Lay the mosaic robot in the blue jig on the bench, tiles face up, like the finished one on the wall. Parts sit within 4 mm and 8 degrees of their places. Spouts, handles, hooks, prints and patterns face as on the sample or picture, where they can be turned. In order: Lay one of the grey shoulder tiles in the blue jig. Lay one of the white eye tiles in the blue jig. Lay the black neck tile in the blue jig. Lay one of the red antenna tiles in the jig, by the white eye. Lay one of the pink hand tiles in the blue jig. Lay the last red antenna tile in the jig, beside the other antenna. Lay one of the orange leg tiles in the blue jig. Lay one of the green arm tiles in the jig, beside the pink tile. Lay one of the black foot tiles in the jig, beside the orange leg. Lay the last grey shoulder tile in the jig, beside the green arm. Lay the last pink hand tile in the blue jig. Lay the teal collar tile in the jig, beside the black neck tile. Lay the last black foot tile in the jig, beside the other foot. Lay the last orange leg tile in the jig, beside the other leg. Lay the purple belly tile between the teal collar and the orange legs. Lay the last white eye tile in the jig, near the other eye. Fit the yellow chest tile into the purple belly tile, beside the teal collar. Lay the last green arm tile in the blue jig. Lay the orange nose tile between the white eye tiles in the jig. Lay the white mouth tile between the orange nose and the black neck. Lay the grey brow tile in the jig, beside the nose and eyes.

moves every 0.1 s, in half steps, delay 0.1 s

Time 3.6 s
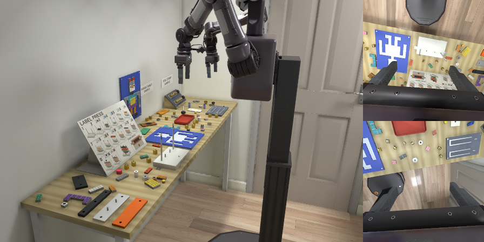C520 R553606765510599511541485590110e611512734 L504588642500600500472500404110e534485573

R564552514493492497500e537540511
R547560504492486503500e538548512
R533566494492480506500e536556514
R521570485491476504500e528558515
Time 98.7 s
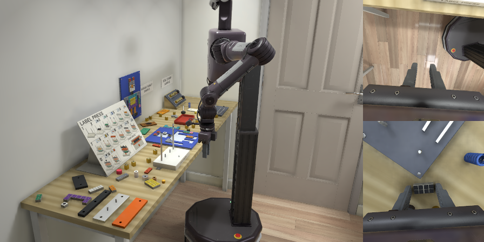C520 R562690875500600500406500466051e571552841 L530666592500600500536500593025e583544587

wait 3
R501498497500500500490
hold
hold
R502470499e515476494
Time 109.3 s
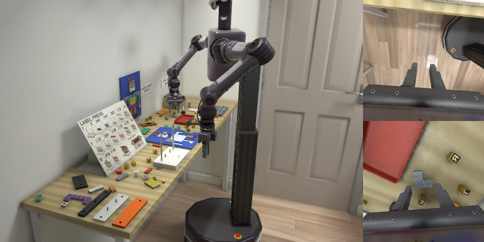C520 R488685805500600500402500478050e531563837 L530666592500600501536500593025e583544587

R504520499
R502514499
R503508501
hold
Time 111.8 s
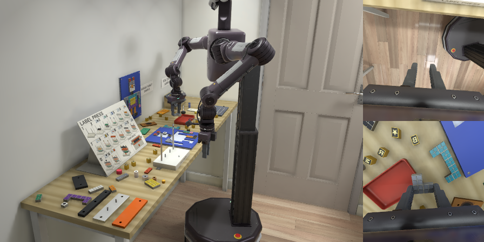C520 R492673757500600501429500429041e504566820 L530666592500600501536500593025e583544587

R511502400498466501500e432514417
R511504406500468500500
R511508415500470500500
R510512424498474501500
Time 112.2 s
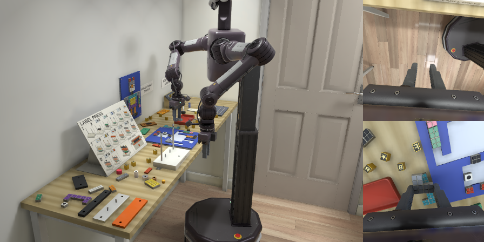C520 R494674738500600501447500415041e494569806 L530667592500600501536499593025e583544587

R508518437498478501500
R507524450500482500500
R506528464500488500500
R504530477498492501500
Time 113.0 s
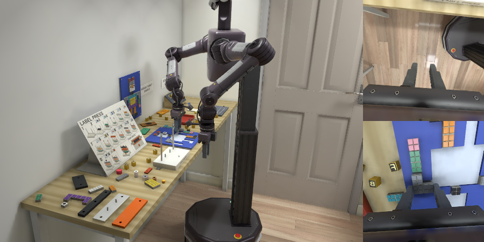C520 R495684722500600500463500407041e488578787 L530667592500600501536499593025e584544587

hold
R503504503
R503510503
R503512503502500499500
R503510501
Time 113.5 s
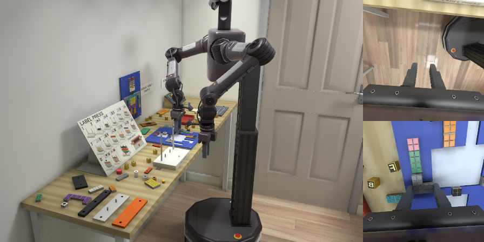C520 R495685722500600500463500407041e488579787 L530667592500600501536499593025e584544587

R501508502
R501506502
R503504501
R503504501
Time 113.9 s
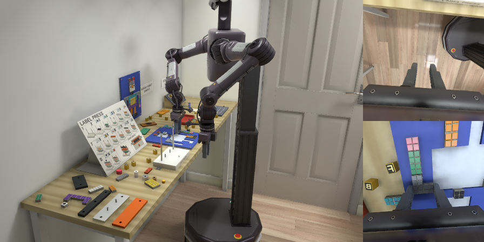C520 R495687722500600501463501407041e488580786 L530667592500600501536499593025e584544587

hold
hold
R503500501500500500510
R503500501500500500506
hold
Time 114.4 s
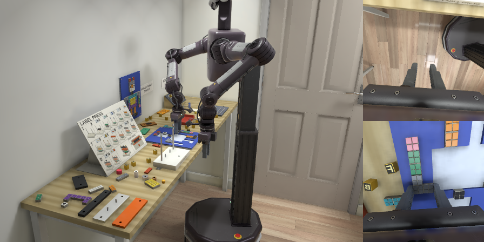C520 R495688722500600501463501407041e488580785 L530667592500600501536499593025e584544587

hold
hold
hold
R501496502
R501476504
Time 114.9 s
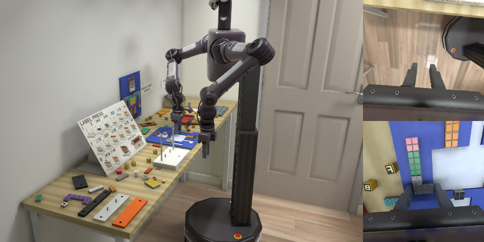C520 R496688722500600501463501407047e488580785 L530667592500600501536499593025e584544587

R498456507500500500481
R488450530500498500500e497462531
R478456560500496500500e503452554
R469464576498494501500
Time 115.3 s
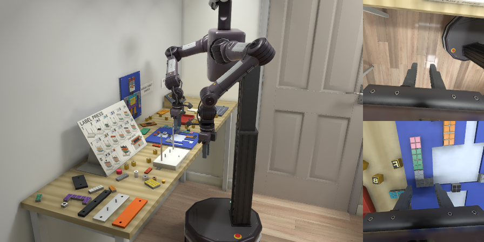C520 R494680725500600501464501407047e488575789 L530667592500600501536499593025e584544587

R467472583500494500500
R465478584500494500500
R466482579500494500500
R470486569500496500500
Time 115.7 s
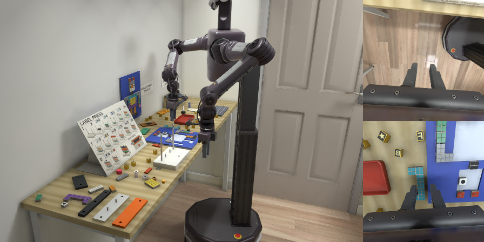C520 R487674742500600500468500405028e493566805 L530666592500600501536500593025e584544587

R478488555500496500500
R490494531
hold
R501500502
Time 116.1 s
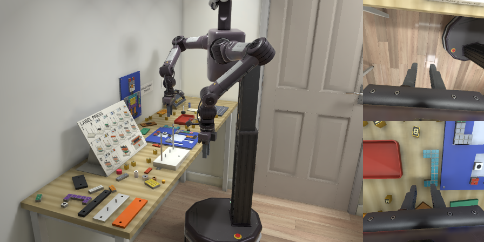C520 R481671754500600500471500404028e498562814 L530666592500600501536499593025e584544587

hold
hold
B500504495
B499511486
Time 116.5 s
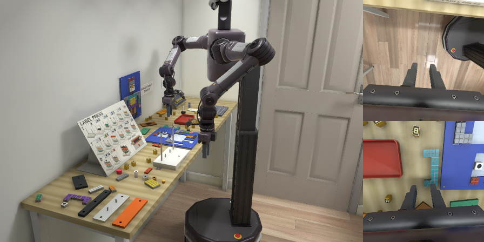C520 R481671753500600500471500404028e498562814 L530667592500600501536499593025e584544587

B499519476
B499526467
B499533458
B498539450
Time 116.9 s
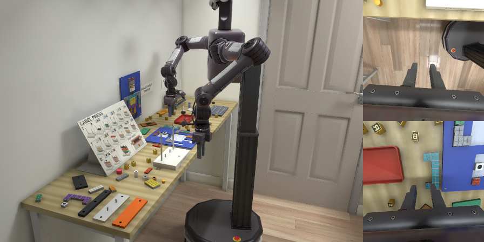C520 R485671752500600500463500407028e509562810 L521666587500600500544500590025e571544575

B498544444
B499549438
B500553433
B500555429
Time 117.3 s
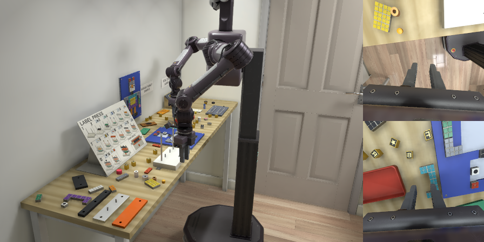C520 R493671747500600500449500414028e523562802 L502666579500600501557500582025e552544561

B499557426
B499558425
B500558426
B500557427
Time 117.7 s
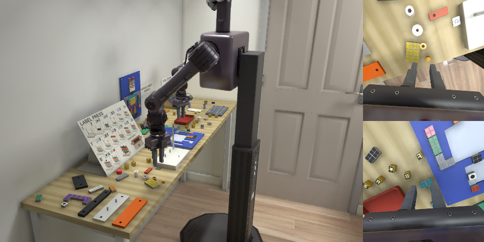C520 R501671739500600500431500428028e543562785 L472667573500600501574499567025e517544544

B499555430
B499551434
B499547439
B499542445
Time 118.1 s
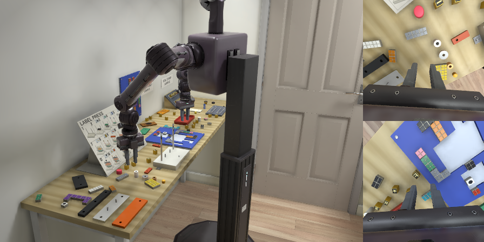C520 R507671729500600500417500445028e559562765 L443667573500600501587499549025e481544536

B499537452
B499531460
B499524469
B499516479
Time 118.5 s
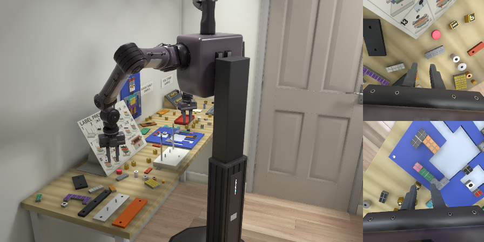C520 R510671722500600500409500458028e567562750 L423667578501600501594499535025e455544535

B499509489
hold
hold
hold
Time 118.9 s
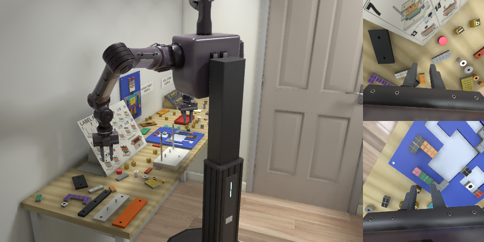C520 R511671720500600500408500462028e569562746 L418666579500600500595499531025e448544535

hold
hold
L501500498 E501500
E516499
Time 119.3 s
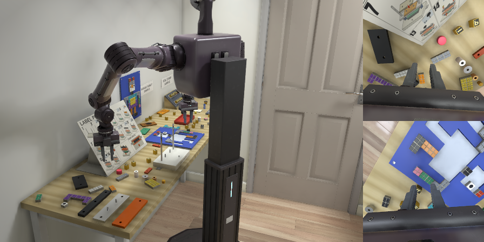C520 R511671720500600500408500462028e568562746 L418666579500600500595500531025e448544535

E544498
E578497
E604497
E615496
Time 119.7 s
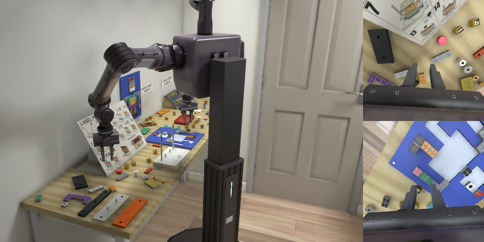C520 R511671720500600500408500462028e568562746 L418667579500600501595499531025e448544535

E608496
E583497
E549498
hold
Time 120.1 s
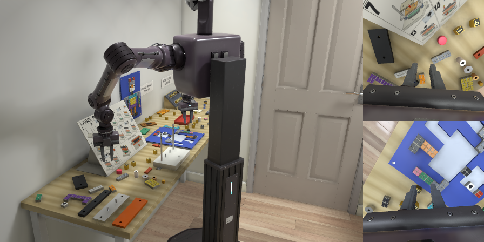C520 R511671720500600500408500462028e568562746 L418667579500600501595499531025e448544535

hold
hold
hold
hold
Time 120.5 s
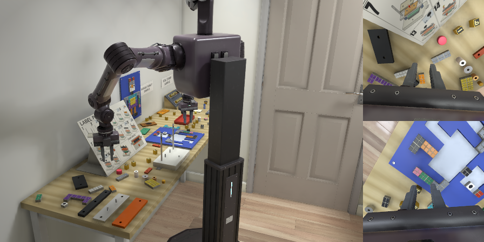C520 R511671720500600500408500462028e568562746 L418667579500600501595499531025e448544535

hold
R515500526500498500500
R530502554500496500500
R540504574500494500500
R543504584500494500500
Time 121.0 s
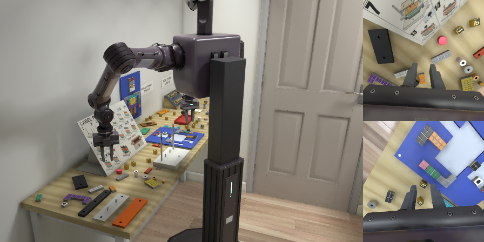C520 R515672728501600500409501460028e573561746 L418667579500600501595499531025e448544535

R543504588500492500500
R542504587501492502500
R543504584501494502500
R544504585500494500500
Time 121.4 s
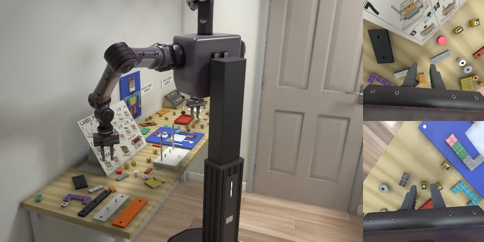C520 R525673750500600500411500454028e585559744 L418667579500600500595499531025e448544535

R543504588500492500500
R543504588500492500500
R544504585500494500500
R544506585500494500500
